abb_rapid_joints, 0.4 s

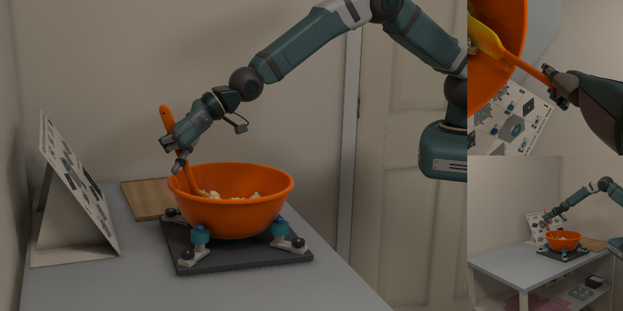R joints -41 45 79 -5 -81, 666 486 244, 88 -2 -47, -8 98 -19, 0, tips 64 97 79, 23 46 56, 5 45 54. Torso joints 712. Base. Camera 29 1611 606, 36 -89 -28, -93 -38 0
MoveAbsJ [-41.0,45.5,78.8,-4.9,-81.0], vmax, fine, tool0;
g_MoveTo 0.0;
Set_thumb [64.0,96.6,78.6];
Set_index [22.7,46.2,56.5];
Set_middle [5.3,44.9,53.6];
Set_torso [712.4];
Set_base [0.0,0.0,0.0];

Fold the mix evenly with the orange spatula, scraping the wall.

MoveAbsJ [-37.1,37.1,102.2,-30.0,-82.1], vmax, fine, tool0;
Set_thumb [64.7,95.3,79.8];
Set_index [23.0,48.9,55.0];
Set_middle [5.3,47.4,52.2];
